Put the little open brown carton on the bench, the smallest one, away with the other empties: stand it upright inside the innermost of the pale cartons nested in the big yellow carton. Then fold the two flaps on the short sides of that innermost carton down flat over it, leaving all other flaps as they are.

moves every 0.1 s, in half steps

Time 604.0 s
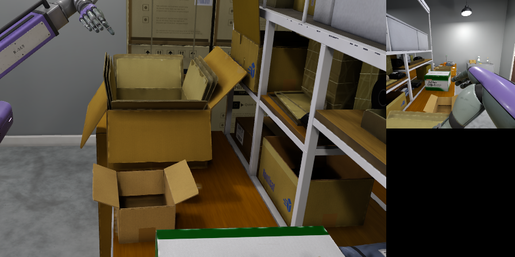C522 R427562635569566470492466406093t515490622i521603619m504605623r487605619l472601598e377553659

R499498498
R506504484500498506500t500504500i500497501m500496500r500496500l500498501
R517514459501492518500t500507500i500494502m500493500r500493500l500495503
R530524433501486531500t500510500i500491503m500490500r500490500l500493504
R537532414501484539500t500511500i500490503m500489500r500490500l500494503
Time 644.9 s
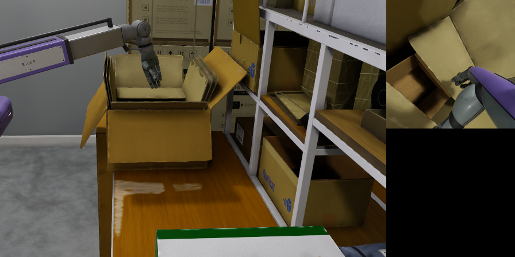C522 R465622690544577454488556582093t515490622i521604619m504605623r487606619l472602598e430572677

R502392449520498490500i501500500
R505404434527498486500
R506412423532498482500
R506418417534498480500
R506420415534496480500
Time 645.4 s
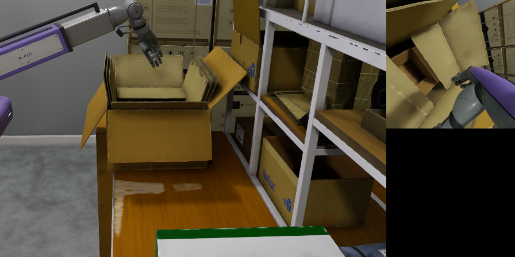C522 R466598675555579473493536593093t515490622i522603619m504605623r487606619l472602598e424555652

R507424419534496480500
R506428423532498480500
R505438434526498484500
R504452449521498487500
R503474470
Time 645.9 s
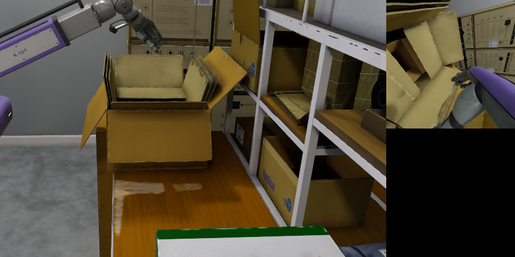C522 R468581659567574495494513599093t515490622i522604619m504605623r487606619l472602598e418549627

hold
hold
hold
hold
hold
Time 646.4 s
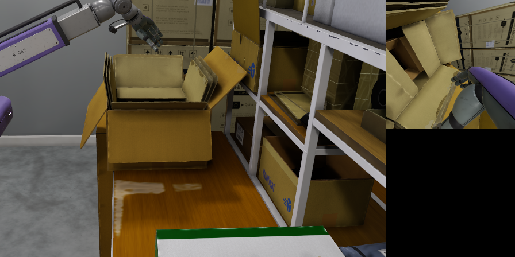C522 R468580658567574495494512599093t515490622i522603619m504605623r487606619l472602598e418549625

hold
hold
hold
hold
hold
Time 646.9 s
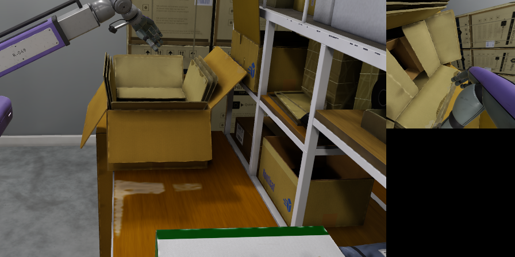C522 R468580658567574495494512599093t515490622i522604619m504605623r487606619l472602598e418549626

done
